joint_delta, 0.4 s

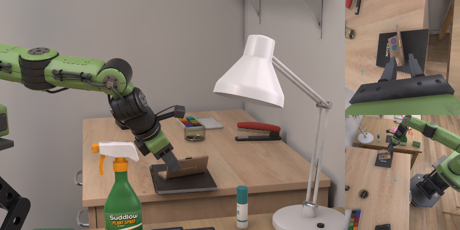R joints 91 97 99 29 67 22 66, 273 -527 72, 63 -4 -77, -47 -82 -34, 34. Torso joints 284. Camera -833 -1363 518, 78 58 -23, 59 -80 -3

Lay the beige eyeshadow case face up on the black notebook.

R511475509510523506506540
